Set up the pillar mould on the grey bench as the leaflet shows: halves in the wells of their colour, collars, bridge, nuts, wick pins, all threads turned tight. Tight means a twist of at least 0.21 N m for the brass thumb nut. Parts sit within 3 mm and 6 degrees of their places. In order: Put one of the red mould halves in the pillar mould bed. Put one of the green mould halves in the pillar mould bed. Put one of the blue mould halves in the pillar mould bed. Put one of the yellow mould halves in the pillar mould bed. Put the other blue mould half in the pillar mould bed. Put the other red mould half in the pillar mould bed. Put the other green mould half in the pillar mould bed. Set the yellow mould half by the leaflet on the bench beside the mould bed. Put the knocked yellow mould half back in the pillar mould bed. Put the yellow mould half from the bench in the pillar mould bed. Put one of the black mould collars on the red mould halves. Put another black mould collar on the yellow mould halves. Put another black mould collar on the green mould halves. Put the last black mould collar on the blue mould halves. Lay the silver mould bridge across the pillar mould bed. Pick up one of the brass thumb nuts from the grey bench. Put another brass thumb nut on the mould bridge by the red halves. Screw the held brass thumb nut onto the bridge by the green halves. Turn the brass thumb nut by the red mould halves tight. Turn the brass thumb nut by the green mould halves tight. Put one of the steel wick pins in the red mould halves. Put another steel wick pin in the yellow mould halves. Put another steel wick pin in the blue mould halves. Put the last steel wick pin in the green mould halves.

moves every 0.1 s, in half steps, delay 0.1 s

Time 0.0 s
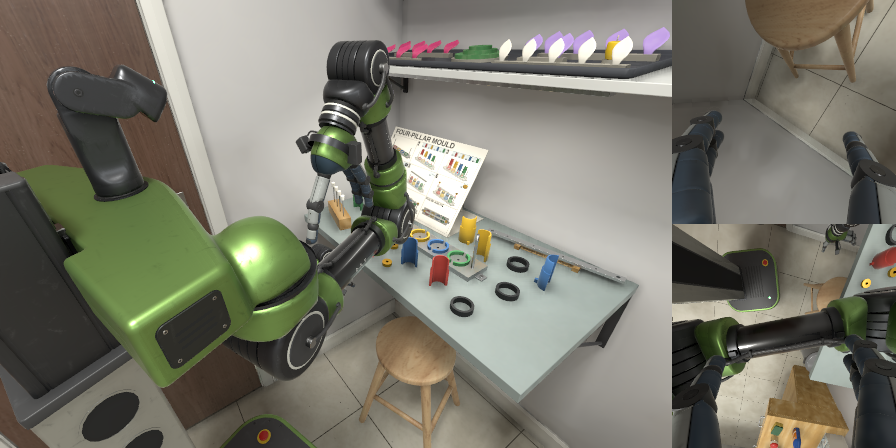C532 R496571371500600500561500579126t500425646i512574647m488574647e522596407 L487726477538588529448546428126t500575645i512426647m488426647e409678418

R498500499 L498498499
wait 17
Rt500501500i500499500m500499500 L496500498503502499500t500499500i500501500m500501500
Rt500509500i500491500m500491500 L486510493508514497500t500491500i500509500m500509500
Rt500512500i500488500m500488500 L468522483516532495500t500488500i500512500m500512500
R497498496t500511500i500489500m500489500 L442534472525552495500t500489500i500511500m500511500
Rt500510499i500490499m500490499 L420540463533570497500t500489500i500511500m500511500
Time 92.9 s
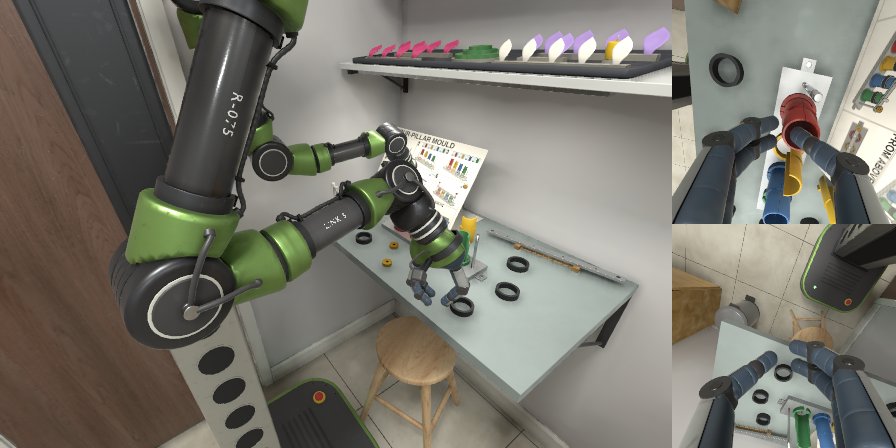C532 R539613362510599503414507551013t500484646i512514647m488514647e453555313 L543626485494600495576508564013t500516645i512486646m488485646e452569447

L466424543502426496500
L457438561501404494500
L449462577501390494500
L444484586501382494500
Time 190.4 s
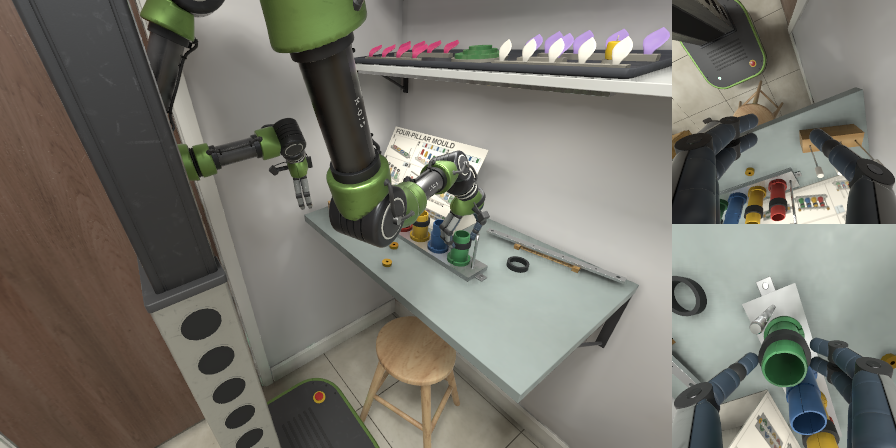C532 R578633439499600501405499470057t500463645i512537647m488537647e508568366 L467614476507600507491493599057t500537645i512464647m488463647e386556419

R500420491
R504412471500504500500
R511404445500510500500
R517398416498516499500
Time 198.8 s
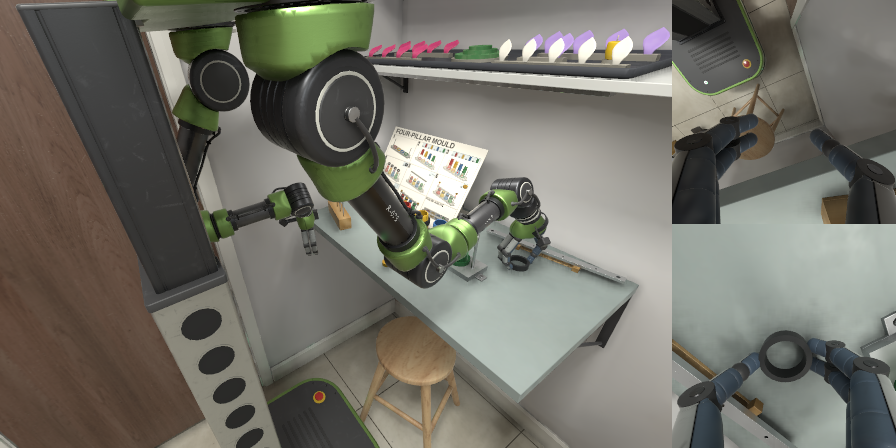C532 R618651432500600500401500488049t500467645i512533647m488533647e532600377 L467658476507600507491493599057t500537645i512464647m488463647e386600419

R499474497
hold
hold
hold
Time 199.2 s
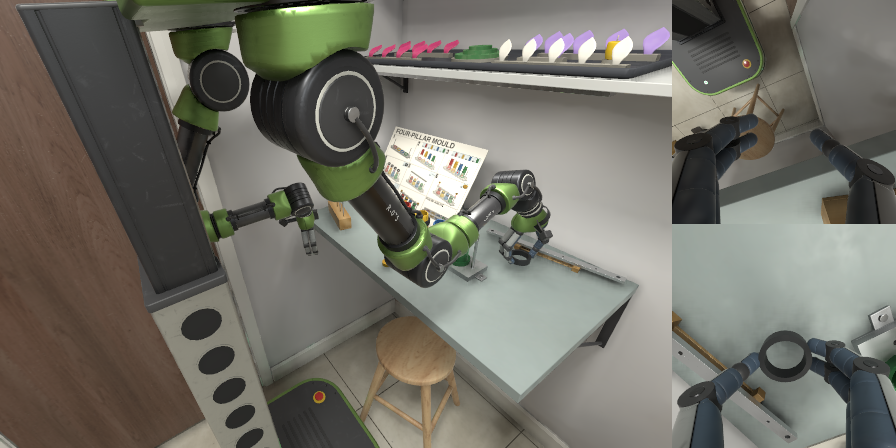C532 R618647432500600500401500488049t500467645i512533647m488533647e532600377 L467658476507600507491493599057t500537645i512464647m488463647e386600419

R498498499
hold
R497496501
R491476504500498500500
R478452511500494500500
R453430530499488502500
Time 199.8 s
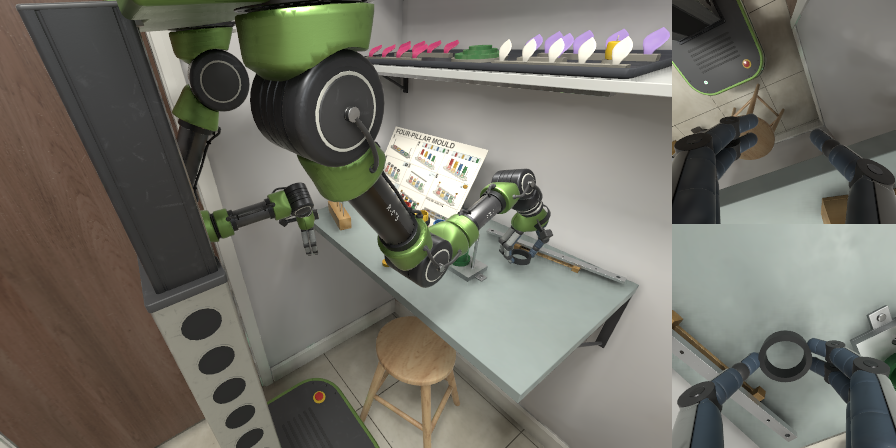C532 R618645432500600500401500487049t500467645i512533647m488533647e532600377 L467658476507600507491493599057t500537645i512464647m488463647e386600419

R427418545499482502500
R403414560499474502500
R388414568499470502500
R376420569499468502500
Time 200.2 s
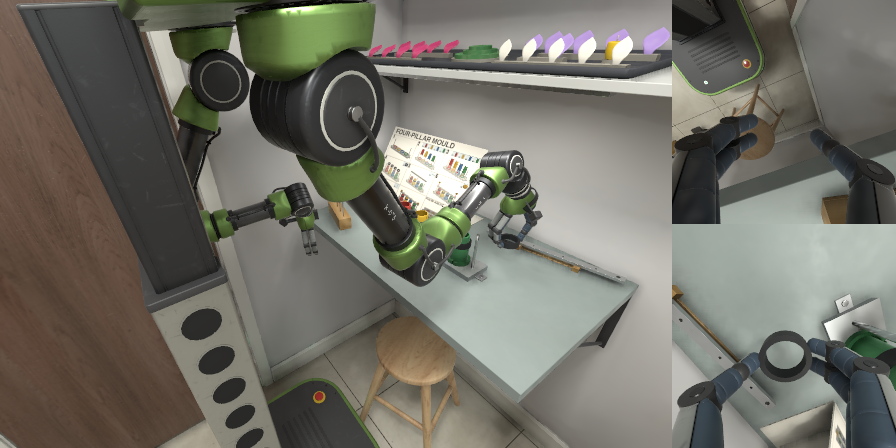C532 R609634438500600500402500479049t500467645i512533647m488533647e529601379 L467658476507600507491493599057t500537645i512464647m488463647e386600419

R367428564498466504500
R359444557499466502500
R357458549502464501500
R369482540502468501500
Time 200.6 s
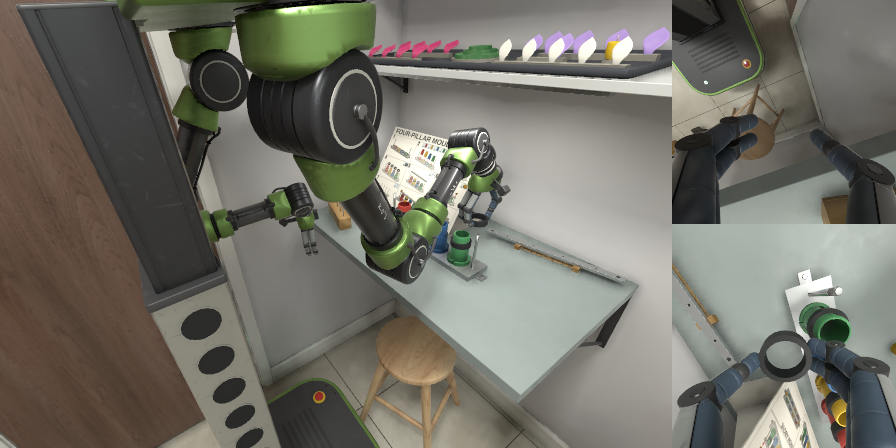C532 R589623449500600499408499462049t500467645i512533647m488533647e522603382 L467658476507600507491493599057t500537645i512464647m488463647e386600419

R389502528502474501500
R424520517502482501500
R457530509
R480526503
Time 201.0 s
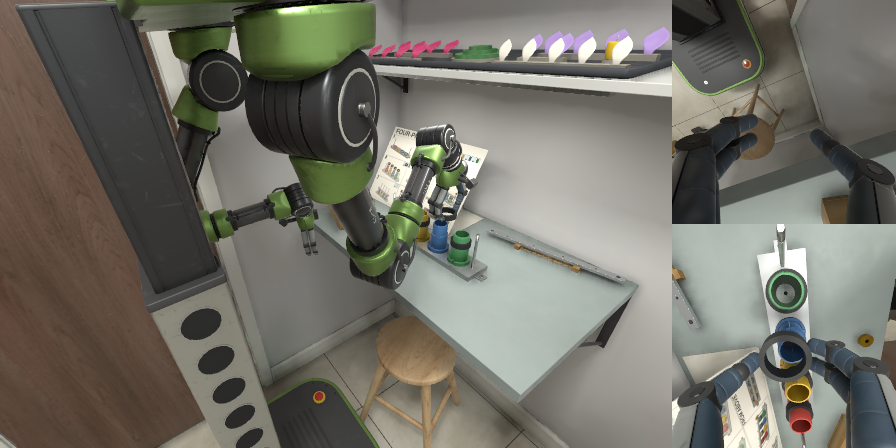C532 R569622455500600500415500447049t500467645i512533647m488533647e513606380 L467658476507600507491493599057t500537645i512464647m488463647e386600419

hold
hold
hold
hold
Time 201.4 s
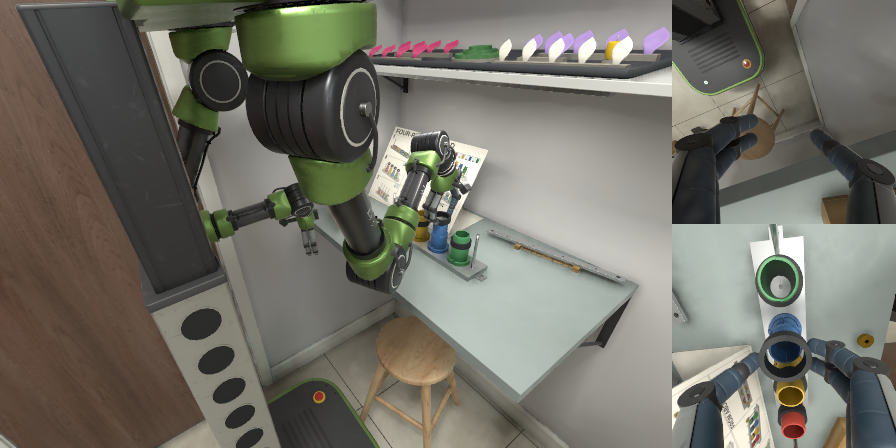C532 R568625455500600500416500446049t500467645i512533647m488533647e512607379 L467658476507600507491493599057t500537645i512464647m488463647e386600419

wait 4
R500498496
hold
hold
hold
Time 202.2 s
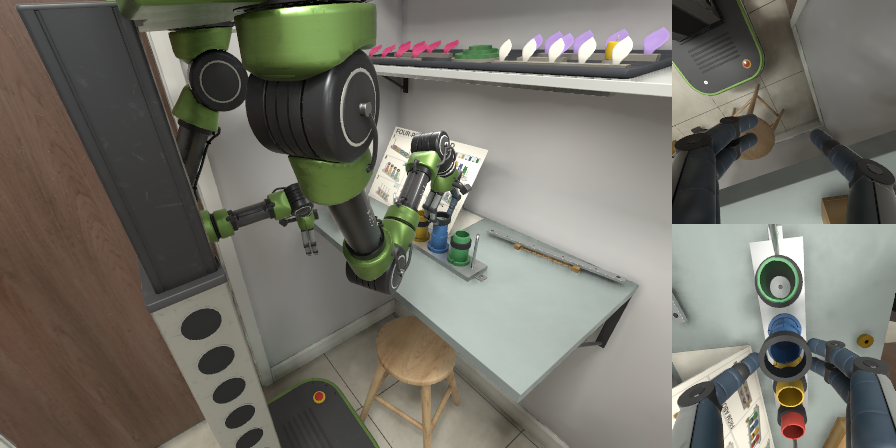C532 R568625455500600500416500446049t500467645i512533647m488533647e512607379 L467658476507600507491493599057t500537645i512464647m488463647e386600419

hold
R499500497
R499504497
R499508497
R499512497
R499512497
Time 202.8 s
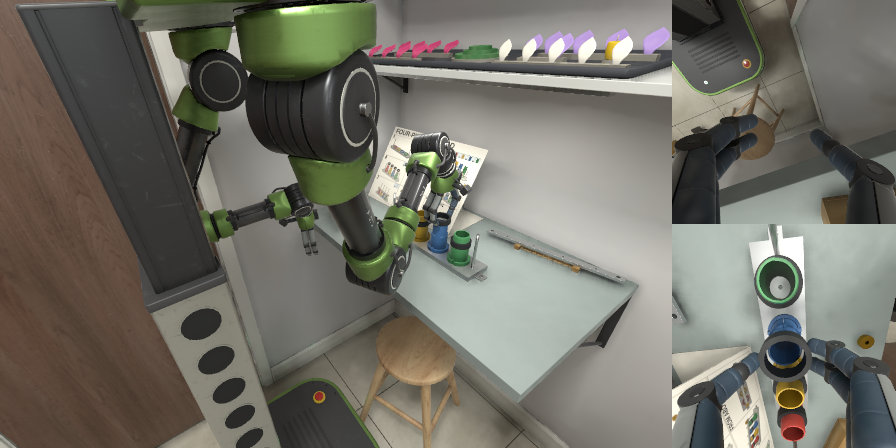C532 R568626455500600500416500446049t500467645i512533647m488533647e512607379 L467658476507600507491493599057t500537645i512464647m488463647e386600419

R499512497
R499512497
R498512499
R498512499
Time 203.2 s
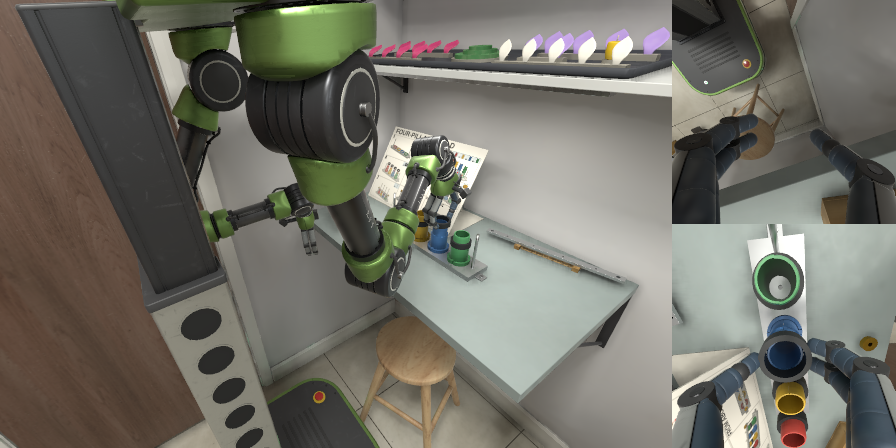C532 R568628455500600500416500446049t500467645i512533647m488533647e512607378 L467658476507600507491493599057t500537645i512464647m488463647e386600419

R498512499
R499512497
R499512497
R499512497
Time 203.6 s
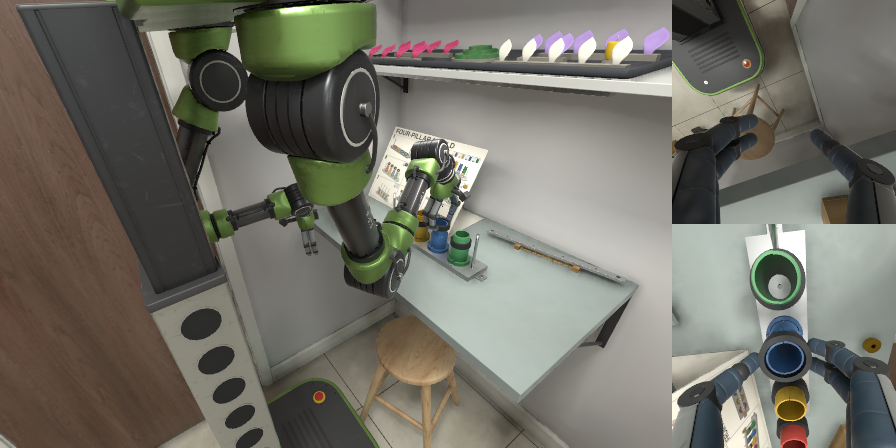C532 R568630455500600500416500446049t500467645i512533647m488533647e511608377 L467658476507600507491493599057t500537645i512464647m488463647e386600419

R499514497
R498514499
R498514499
R498512499
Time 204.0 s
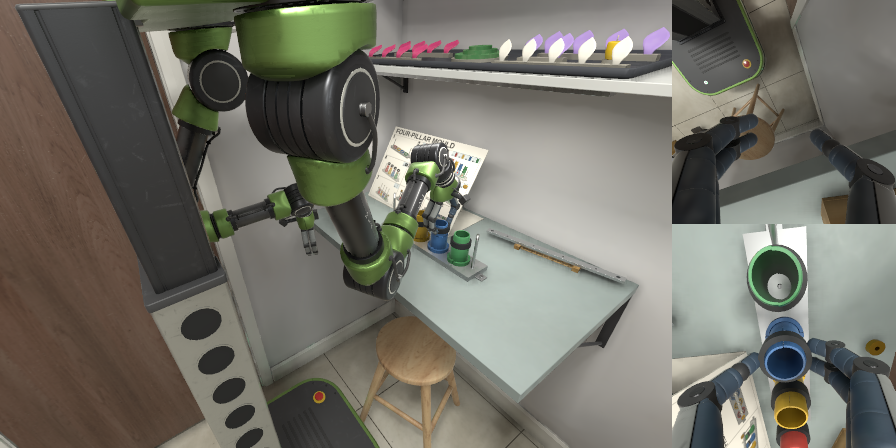C532 R568633455499600500416500446049t500467645i512533647m488533647e511608377 L467658476507600507491493599057t500537645i512464647m488463647e386600419

R499512497
R499512497
R499512497
R499510497
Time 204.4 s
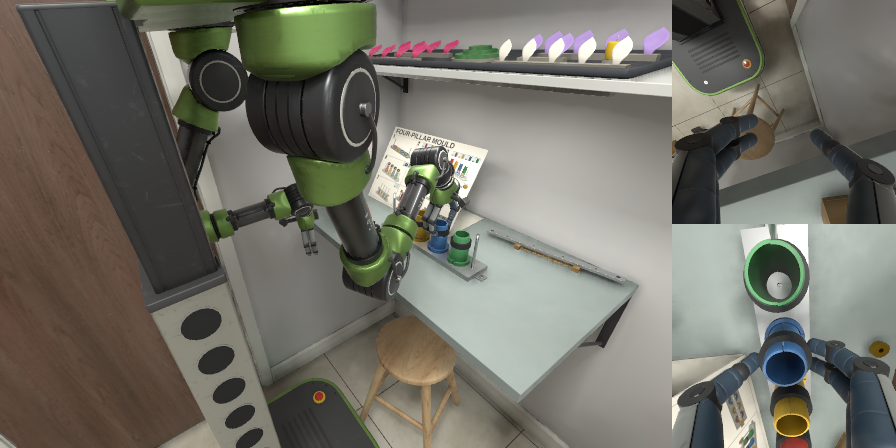C532 R568635455499600500416500446049t500467645i512533647m488533647e510608376 L467658476507600507491493599057t500537645i512464647m488463647e386600419

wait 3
Rt500505499i500495499m500495499
Rt500501500i500500501m500500501
Rt500498500i500502500m500502500
Rt500497500i500503500m500503500
hold
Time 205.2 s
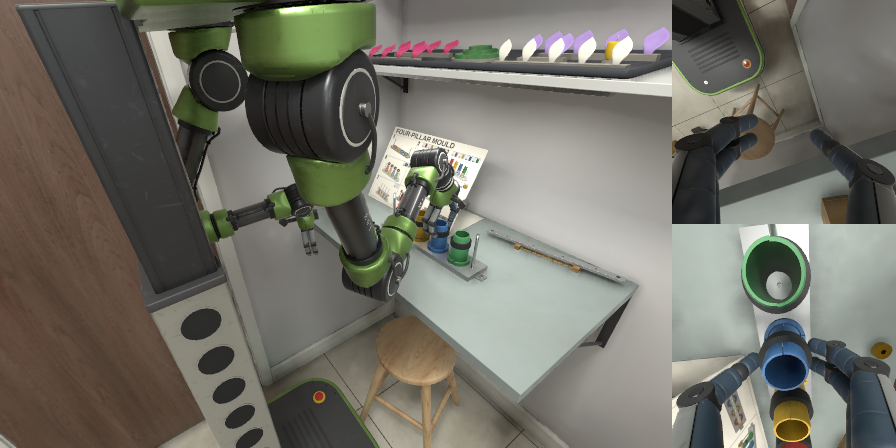C532 R568636455500600500416500446052t500466645i512535647m488534647e510608376 L467658476507600507491493599057t500537645i512464647m488463647e386600419

Ri500502500m500502500
Rt500499500i500501500
Rt500499500
R498486499
R498464499
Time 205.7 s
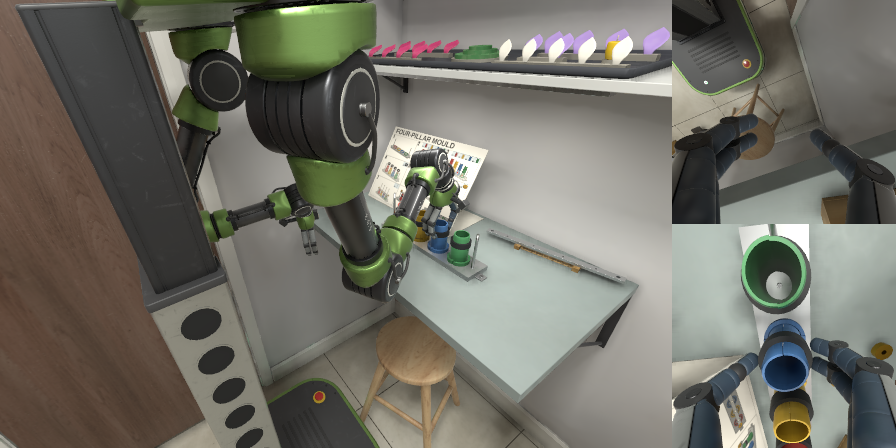C532 R568636455499600500416500446056t500463645i512536647m488536647e510608376 L467658476507600507491493599057t500537645i512464647m488463647e386600419

R501440498500502500500t500508501i500492500m500491500
R504424497503506504500t500501501i500499500m500498500
R514428498508522511500t500505499i500496499m500496499
R530442500518546521500t500505500i500495500m500495500
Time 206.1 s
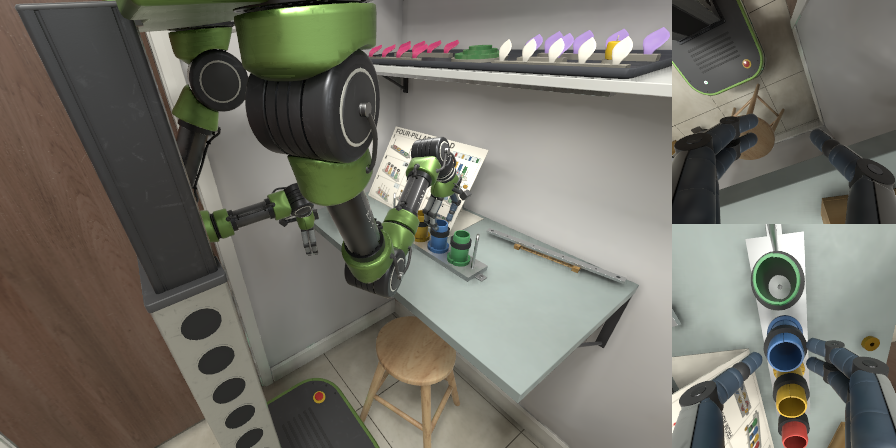C532 R568627455499600501415499448049t500467646i512533647m488532647e512607378 L467658476507600507491493599057t500537645i512464647m488463647e386600419

R544464498527570530500i500495500
R557482498537588537500i500496500
R564496498541598542500t500503500i500495500m500496500 L499498497
R567504497544604541500t500504499i500497499m500497499
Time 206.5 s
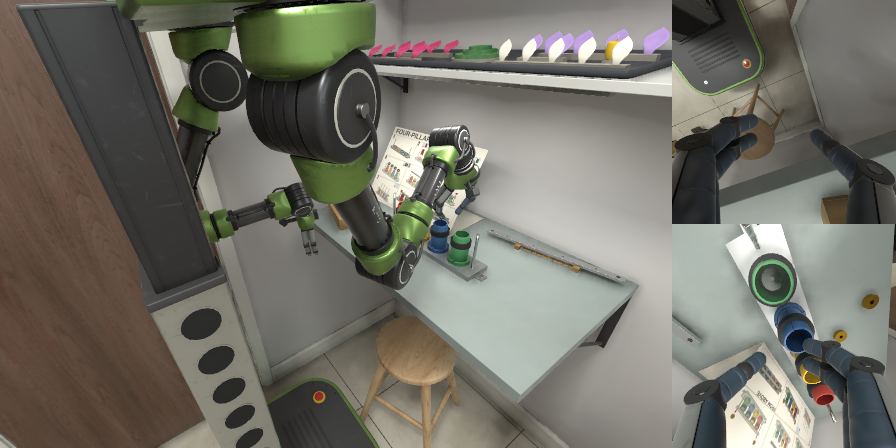C532 R576621456484596523402487489038t500472646i512528646m488527647e519604380 L467658476507600507491493599057t500537645i512464647m488463647e386600419

R567512497544606541500t500502500i500497500m500498500
R567514497545606539500t500503499m500497499
R566516498545606539500t500506498i500496499m500494499
R566518498543608538500t500499500i500499500m500500501
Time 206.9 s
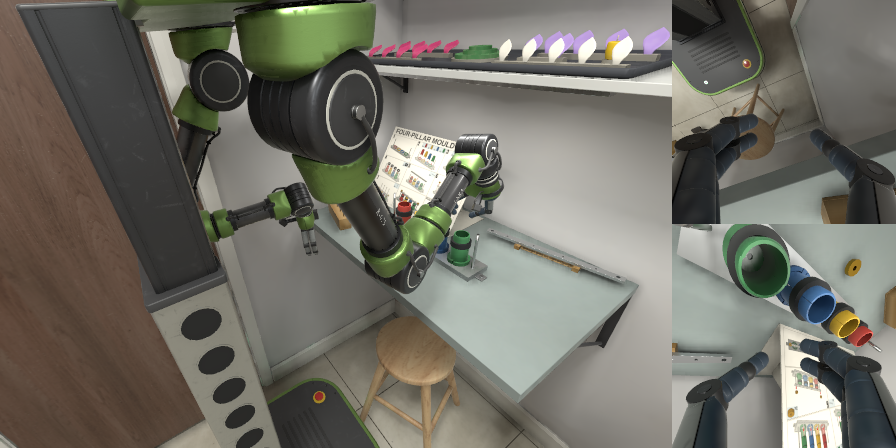C532 R587623456487583555416462538031t500476645i512525646m488524646e523605377 L467658476507600507491493599057t500537645i512464647m488463647e386600419

R564518499543608538500t500498501m500501501
R564518499541610537500i500501501
R561516500540610536500
R558514501538612536500
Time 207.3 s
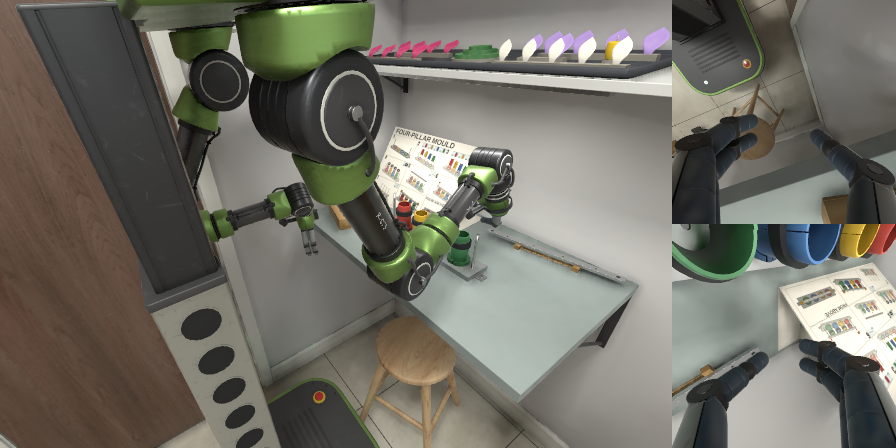C532 R598626457510567574459436564033t500474645i512525647m488524647e523605374 L467658476507600507491493599057t500537645i512464647m488463647e386600419

R555514499538612536500
R552514500538612536500
R548514498538612536500
R547516495539612534500
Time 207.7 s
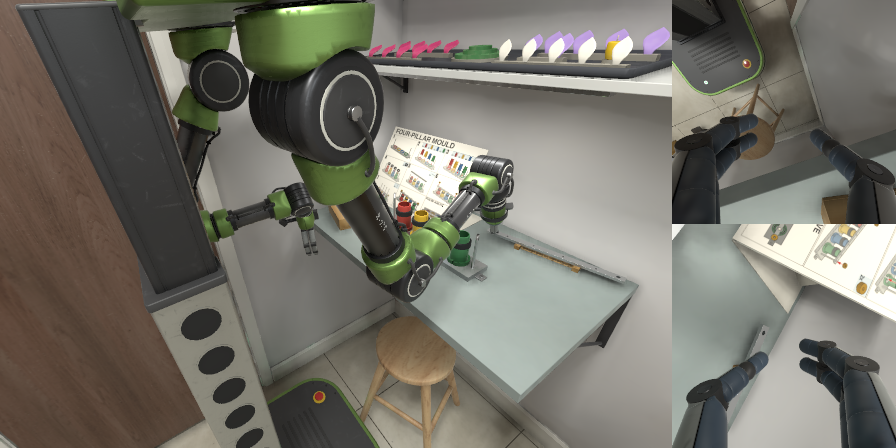C532 R607628458543557570513419558034t500474646i512525647m488524647e523605374 L467658476507600507491493599057t500537645i512464647m488463647e386600419

R544516494540612532500
R542516493542612531500
R533512493536594526500
R520508492523560517500
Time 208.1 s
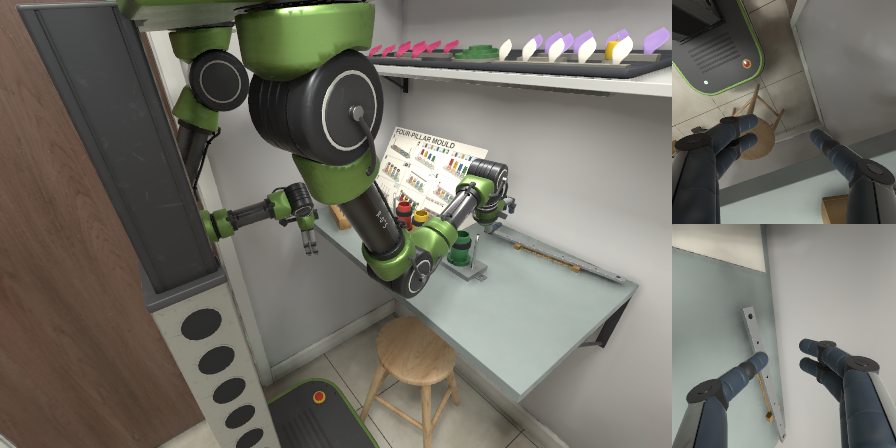C532 R615631457570554547552416519034t500474646i512525647m488524647e524604376 L467658476507600507491493599057t500537645i512464647m488463647e386600419

R507504495511530508500
hold
hold
hold
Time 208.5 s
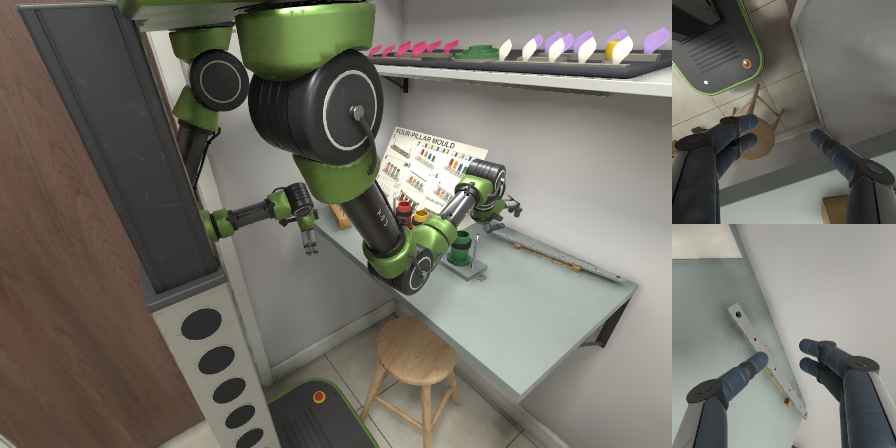C532 R616631456574554540556418508034t500474646i512525647m488524647e524604376 L467658476507600507491493599057t500537645i512464647m488463647e386600419

hold
R512504495513534509500
R524508492527568518500
R534510491535594527500
R539510491540604532500
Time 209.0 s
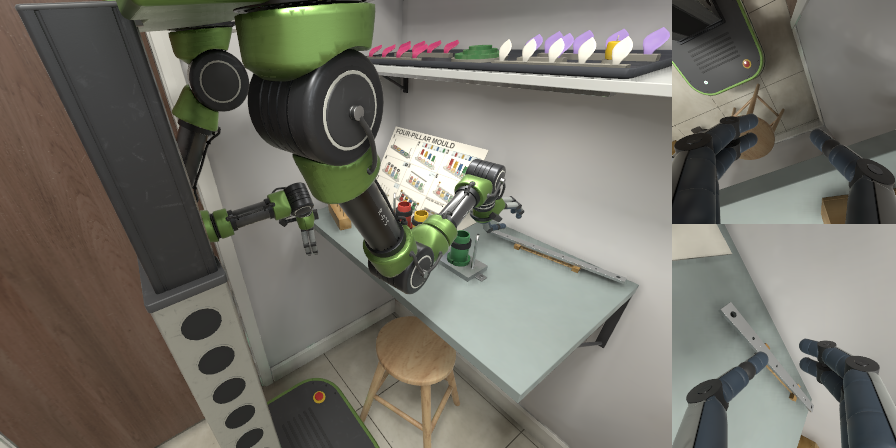C532 R619632455578556528561421489034t500474646i512525647m488524647e526603379 L467658476507599507491493599057t500537645i512464647m488463647e386600419

R538512488541608533500
R539510486543610534500
R539508482545610535500
R540506480547608536500
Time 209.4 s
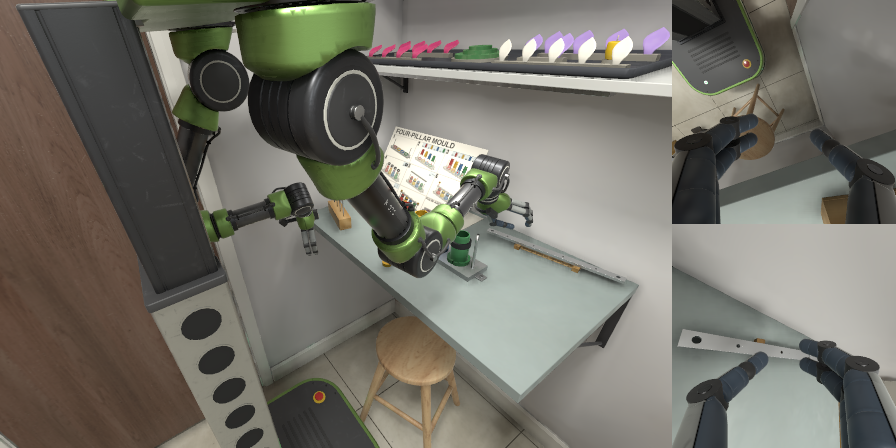C532 R625634453576566500554437444034t500474646i512525647m488524647e531598384 L467658476507600507491493599057t500537645i512464647m488463647e386600419

R541506478549608537500
R541506478549606537500
R539506477549606535500
R540506476549606535500
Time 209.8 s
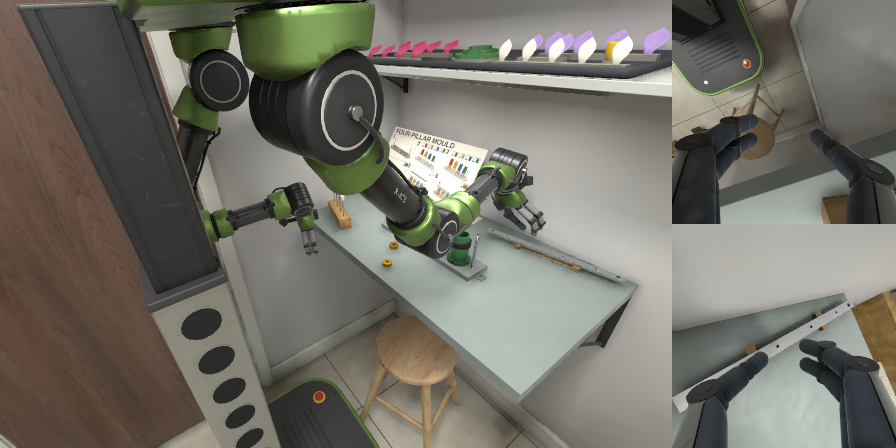C532 R632636449550584478512468406034t500474646i512525647m488524647e542589388 L467658476507600507491493599057t500537645i512464647m488463647e386599419

R539504473551606536500
R540504471551604536500
R537502472549600532500
R534502475543590529500
